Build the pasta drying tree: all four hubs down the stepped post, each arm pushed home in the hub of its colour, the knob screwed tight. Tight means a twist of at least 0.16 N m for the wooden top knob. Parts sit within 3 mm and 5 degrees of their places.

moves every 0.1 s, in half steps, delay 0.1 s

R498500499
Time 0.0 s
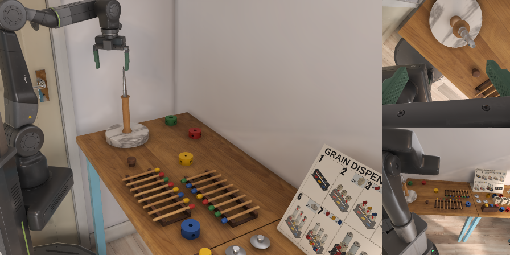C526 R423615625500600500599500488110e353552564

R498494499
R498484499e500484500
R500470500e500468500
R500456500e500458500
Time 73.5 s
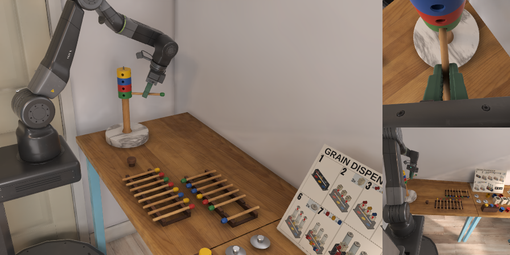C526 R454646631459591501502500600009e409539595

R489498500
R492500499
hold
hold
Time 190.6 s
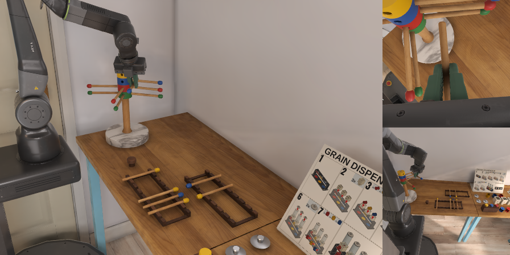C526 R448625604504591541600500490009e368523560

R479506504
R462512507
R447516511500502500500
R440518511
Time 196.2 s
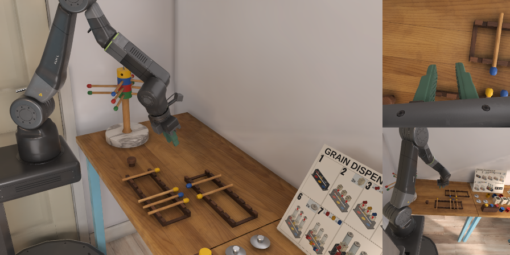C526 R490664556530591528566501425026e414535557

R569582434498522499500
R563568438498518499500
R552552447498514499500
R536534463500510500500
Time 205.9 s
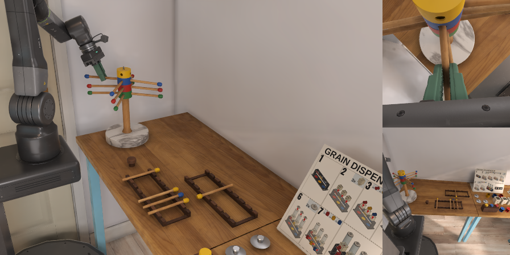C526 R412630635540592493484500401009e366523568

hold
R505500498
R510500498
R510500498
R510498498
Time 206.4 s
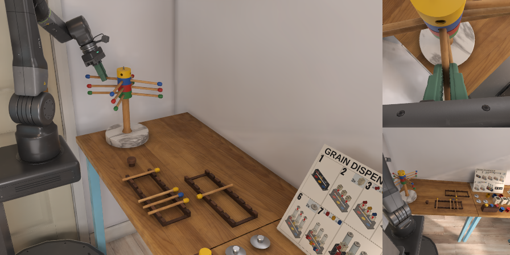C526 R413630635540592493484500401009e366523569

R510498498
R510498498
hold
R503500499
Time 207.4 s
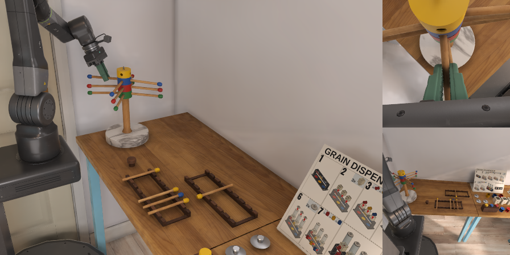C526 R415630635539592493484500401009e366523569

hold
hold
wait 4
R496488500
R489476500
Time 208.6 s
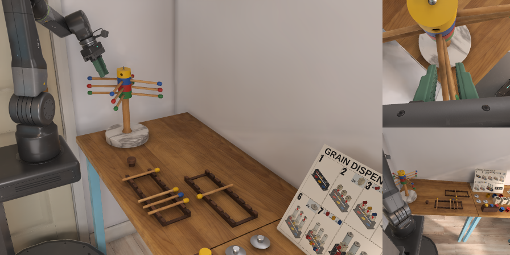C526 R413624633539592492479500402026e365523563

R531474400500550500500
R537480392500556500500
R541488389498558499500
R544498391498558499500
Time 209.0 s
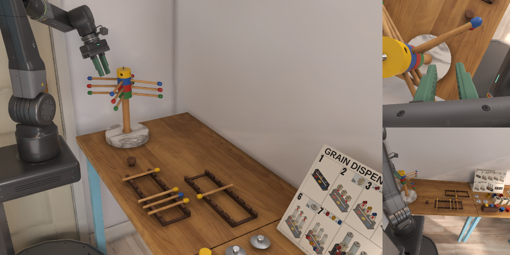C526 R419618613534592479447501415026e363523552

R549508395498558499500
R554516399498560499500
R556528403498558499500
R559538406498556499500
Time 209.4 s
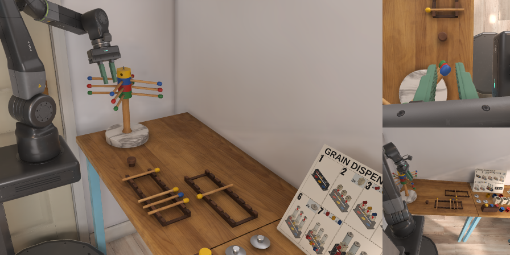C526 R429619590522592467416500446026e360523551

R561550413498556499500
R564558419498554499500
R566568424498550499500
R567574429498548499500
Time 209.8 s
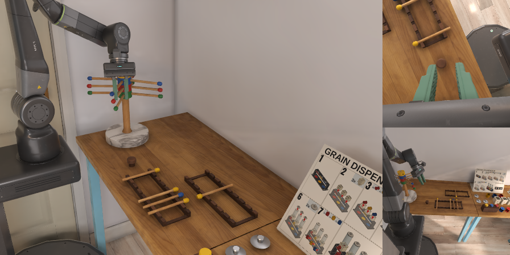C526 R442629571506592460401500484026e370523563

R566578435500546500500
R565582437501544498500
R564586439499542497500
R564586439498540499500
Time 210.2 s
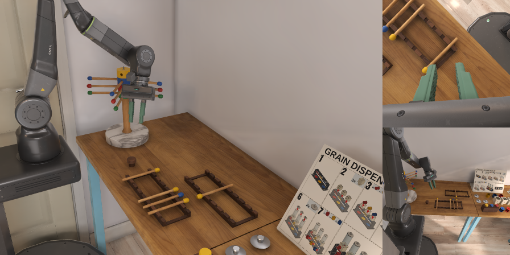C526 R456645557492592461402499519026e396528571

R564586439500540500500
R563586436501542498500
R563580432499542497500
R561574427498542499500
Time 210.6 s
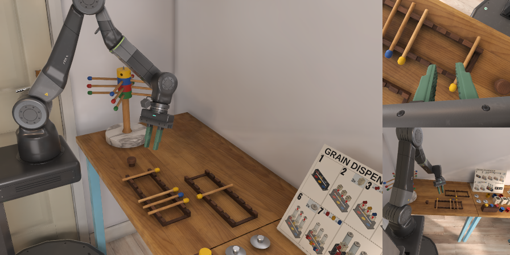C526 R470664544480592465413499549026e423540569

R557568420498544499500
R554560419499544497500
R546548426501538498500
R537536437500532500500
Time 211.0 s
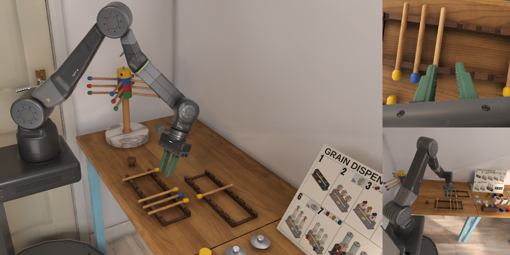C526 R483679527470591473433500574026e442556559

R526522457498522499500
R513512475498514499500
R505504489
hold
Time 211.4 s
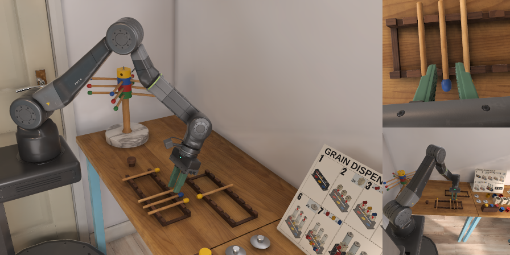C526 R489685517465591479448500585026e450564551

hold
hold
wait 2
R497496503
hold
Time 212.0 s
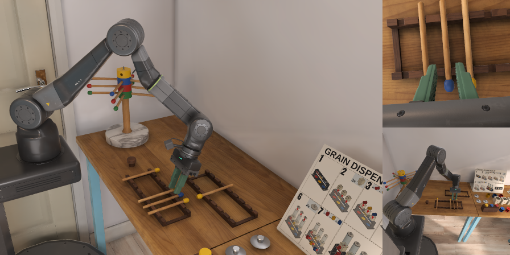C526 R490685516465591479448500586026e450565551

hold
hold
R485506493
R472514485
R456528476
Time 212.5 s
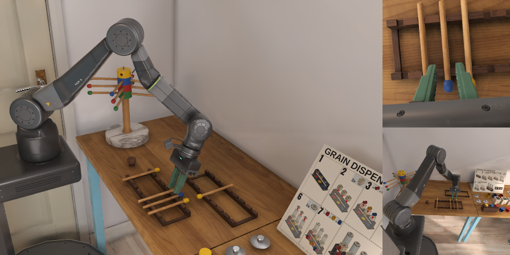C526 R489685516465591479448500586026e450565550

R450542474
R461540480
R477526488
R489512495
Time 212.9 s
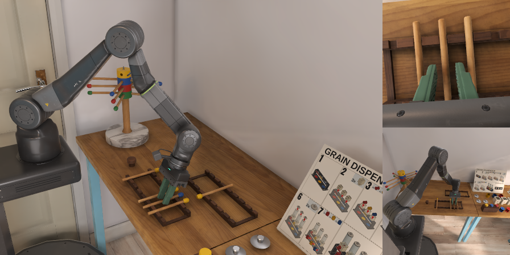C526 R480693511465591479448500586026e450566547

hold
R497498501
hold
R497498501500500500474
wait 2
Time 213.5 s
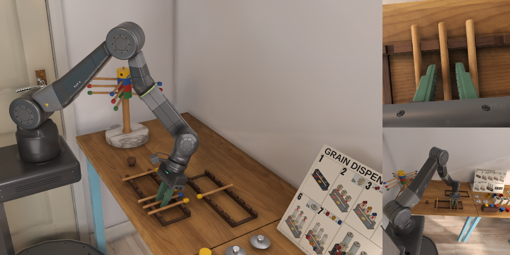C526 R479695510465591479448500586026e451567546

hold
hold
hold
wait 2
R497486501
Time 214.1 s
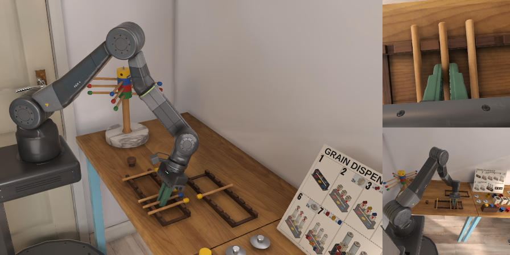C526 R479695510465591479448500586009e451567546

R497468501
R499442508501498498500
R500420520501496498500
R503404547502490501500
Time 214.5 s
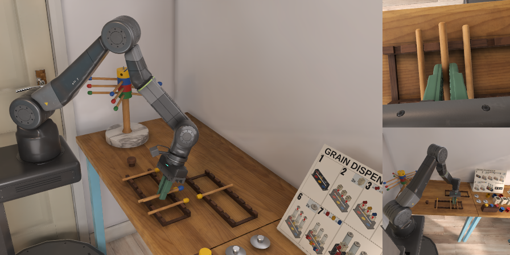C526 R479686511466592479447500585009e447562547

R502402573504486502500
R502408593504482500500
R501414601504480500500
R499420607504480500500
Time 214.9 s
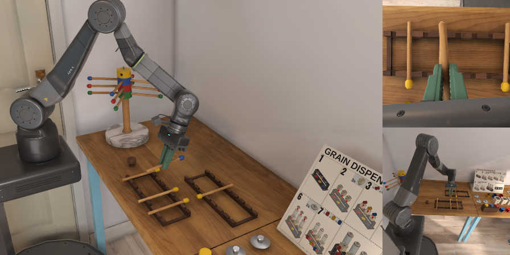C526 R480666528469592477438498578009e436549557

R495426609504480500500
R494430611505478502500
R493432613505480502500
R491434614504480500500
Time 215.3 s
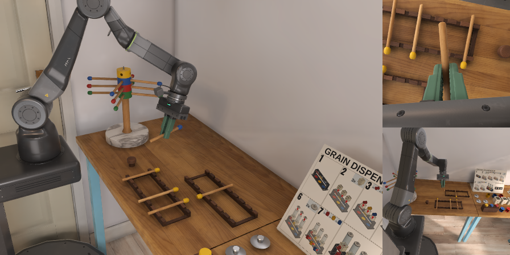C526 R480650552472593475426495567009e424541568

R488436615504480500500
R487438617505480502500
R487440617505480502500
R486440616505480502500
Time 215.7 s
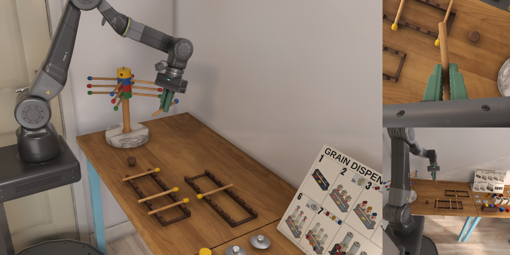C526 R478636577475593474417493555009e414536577

R483442617503480503500
R480446618503480503500
R479450620503482503500
R477454621503482503500
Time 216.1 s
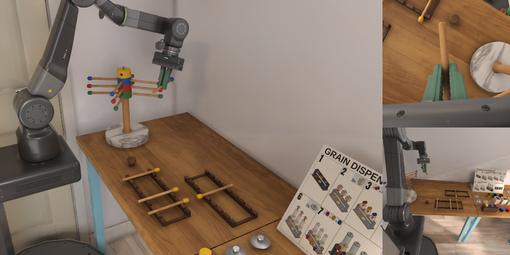C526 R474624603478593472409490541009e408535586

R474460622503480503500
R470468622502480505500
R468478621502482505500
R462502619499482506500
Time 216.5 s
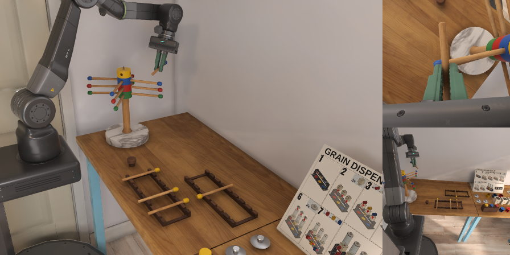C526 R468616630479593470405487527009e406538597

R458522608497484507500
R460544585495488506500
R466556557494492504500
R475548531495496502500
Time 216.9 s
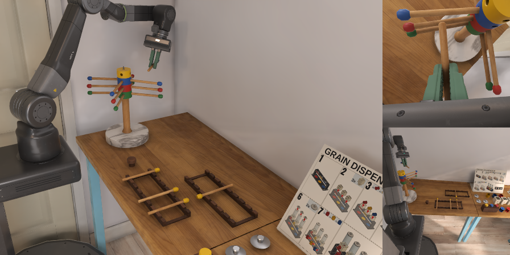C526 R460623652478591465403484517009e406545611

R487532514497498501500
R494514504
hold
hold
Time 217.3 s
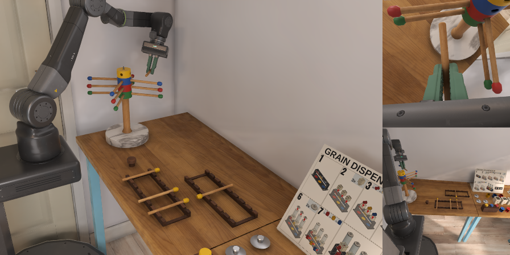C526 R457629655478590462403483516009e406549616

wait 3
R500500496
R501500494
hold
hold
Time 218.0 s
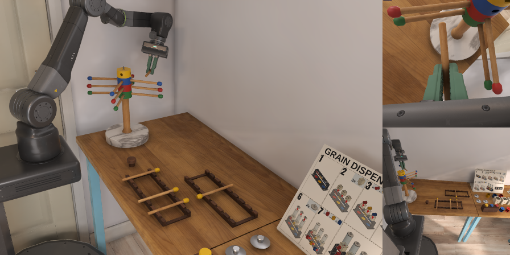C526 R458629655478590462403483516009e406549616

hold
R490498498
R477500498500502500500
R456502500
R440504502502504501500
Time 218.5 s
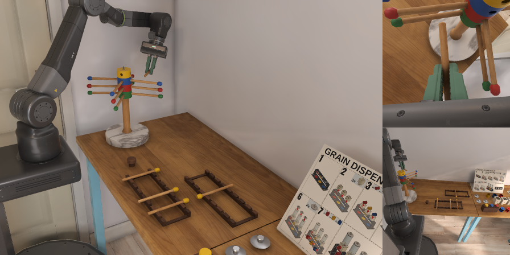C526 R456629655478590462403483517009e405548615

R433504503502506501500
R436504502
R452504500
R470500500500502500500
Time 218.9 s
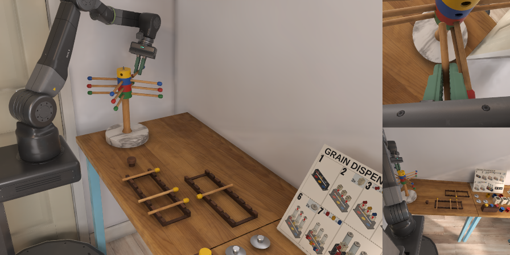C526 R442630655477590464403483519009e398543613

R485500495
R493498490
R498498486
R498498486
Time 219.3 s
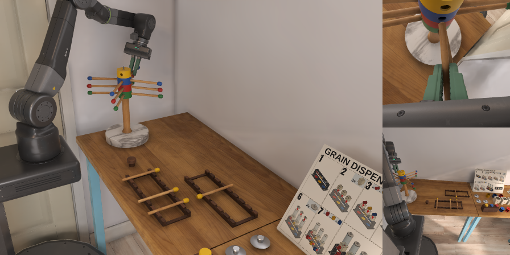C526 R438631655476590464404483520009e396542612

R498498486
R497498488
hold
hold
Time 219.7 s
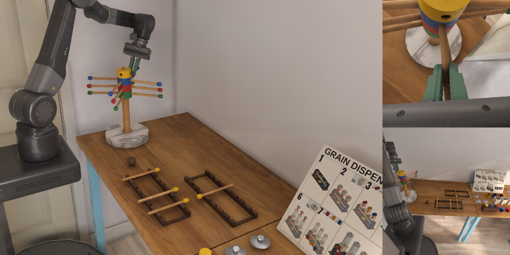C526 R438631653476590464404483520009e395541610

R499498497
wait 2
R499498493
R499498488
R497498488
R497498488
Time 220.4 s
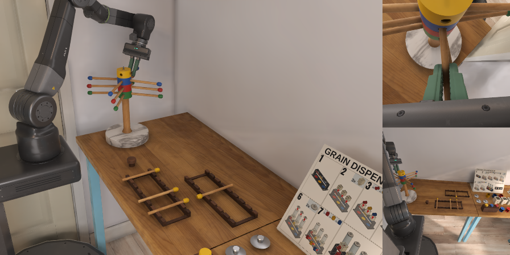C526 R437631652476590464404483520009e395540610

R497498488
R497498488
hold
hold
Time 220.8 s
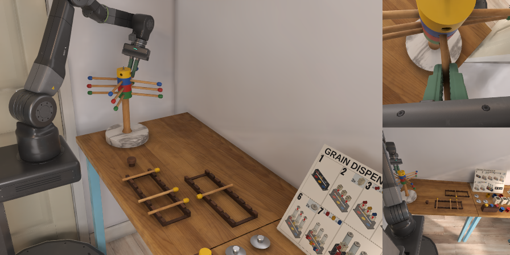C526 R437631650476590464404483520009e394539608

hold
R500498496499500502517
hold
R500500496
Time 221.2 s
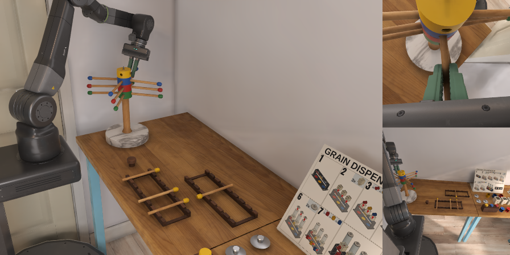C526 R437631650476590464404483520009e394539608

hold
hold
R499498497
hold
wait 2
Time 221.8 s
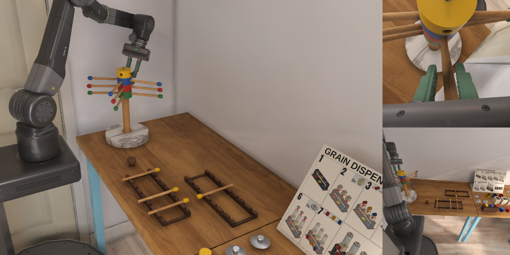C526 R437631649476590463404482520026e394539608

R501488503
R506476507
R516462503501502498500
R528454491501504498500
R546452466501508498500
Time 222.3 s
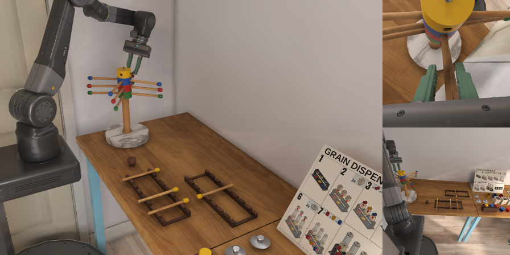C526 R439626650476590464404483521026e395539608

R563458438502512501500
R571466415502516501500
R572474403501520498500
R564494395501524498500
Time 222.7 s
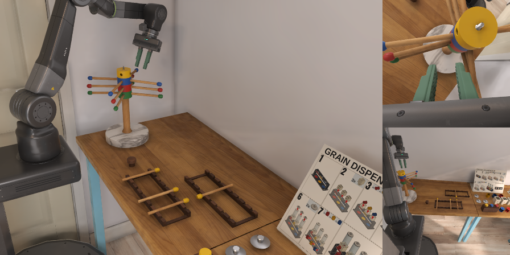C526 R451617639473590467406482529026e399538601

R555514391501526498500
R542536392499528497500
R529556395499530497500
R517572403498530499500
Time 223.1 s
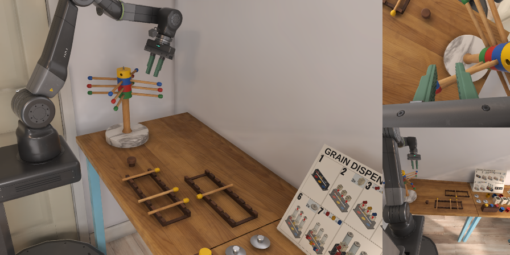C526 R464620616468591473413483547026e405536591

R508582409498528499500
R501590415498526499500
R496594415498524499500
R495596419496522498500
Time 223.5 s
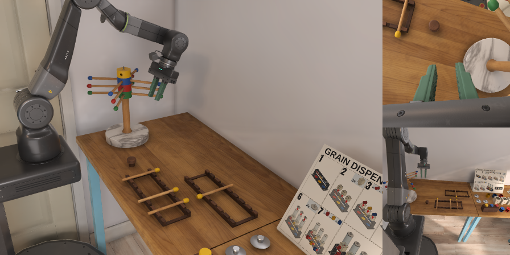C526 R466638596463591480425484565026e412537585

R494596421496520498500
R495594419498520499500
R496594415501518498500
R499592414499516497500
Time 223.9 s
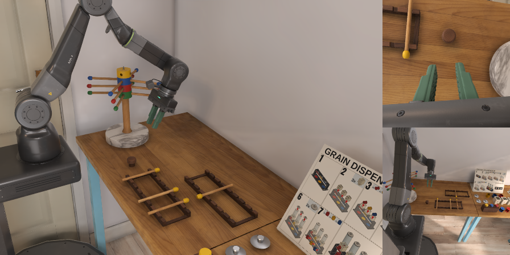C526 R466659578460590485437485576026e423542580

R502588416498514499500
R505576425498512499500
R503562438498510499500
R502540457498506499500
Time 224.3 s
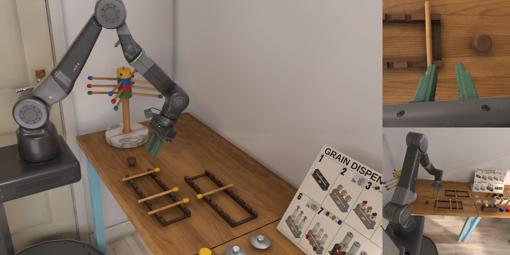C526 R467678561459590489446485583026e436551573

R501524474500504500500
R500510489
R499502497
hold
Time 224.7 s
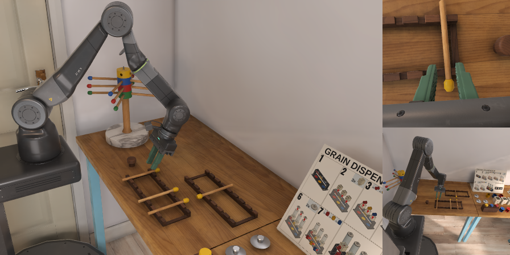C526 R467685554458590491449485585026e441555569

hold
hold
hold
R497498503
R496498505
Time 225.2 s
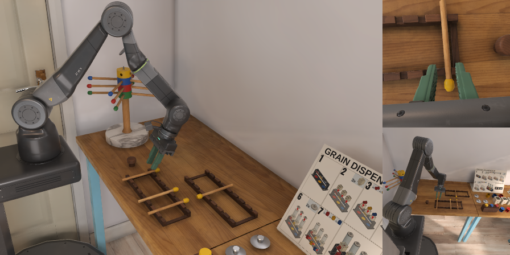C526 R467685554458590490449485585026e441555569

hold
hold
hold
R485504493
R471514487
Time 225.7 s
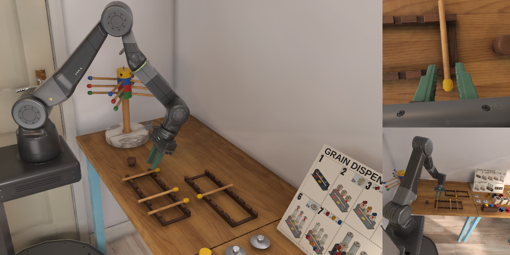C526 R467685554458590490449485585026e441555570

R454530480
R449542477498500499500
R460538482
R475526491
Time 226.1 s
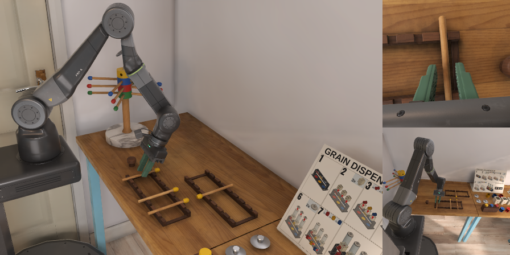C526 R458692550458590490449486585026e442556568

R486512496
R494502499
R497498501501500498500
hold
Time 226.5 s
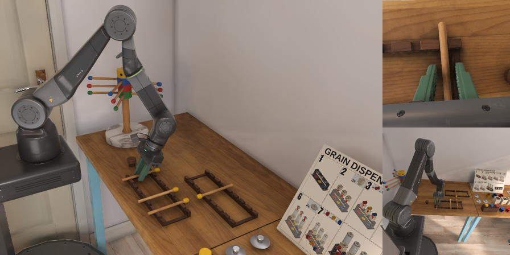C526 R456695549458590490449486585026e444557568

hold
R498498499500500500474
hold
hold
R497500501
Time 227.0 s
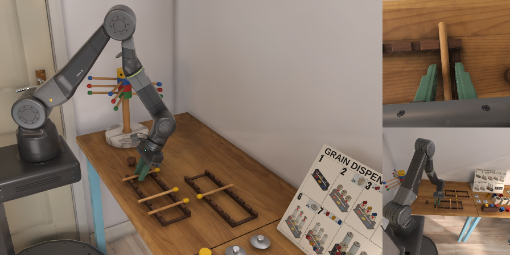C526 R456694549459591490449486585013e444557568

hold
hold
R497486501
R498470504
R497446512500496500500
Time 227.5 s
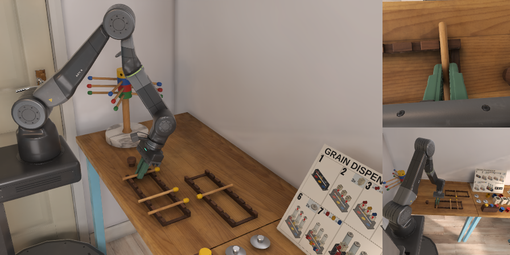C526 R456693549459591490449486585009e443557568

R496424524500492500500
R495404541502486501500
R493390556501482503500
R494386563501478503500
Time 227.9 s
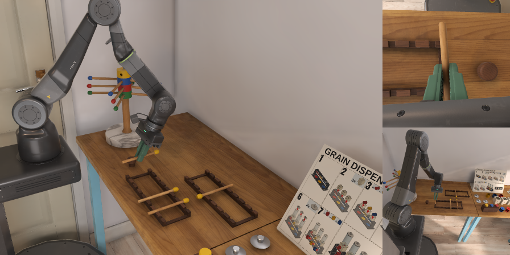C526 R455675556460591487442486580009e431546570

R494388567503476503500
R493390569503476503500
R494392572503476503500
R494396576503474503500
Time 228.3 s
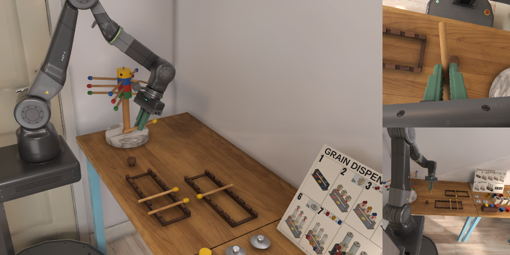C526 R454651571461590481429484569009e413535575

R495400581503472503500
R494404587503470503500
R494410592503470503500
R495422599502470505500
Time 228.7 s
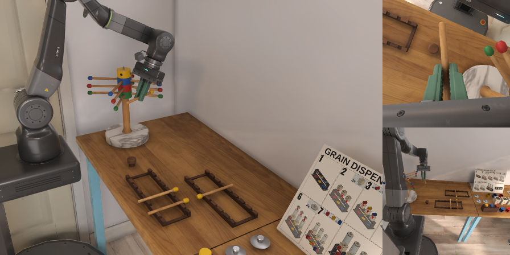C526 R453630589464590475416481552009e400530578

R497434606502468505500
R499450616502468505500
R498466622502470505500
R499486624503472503500
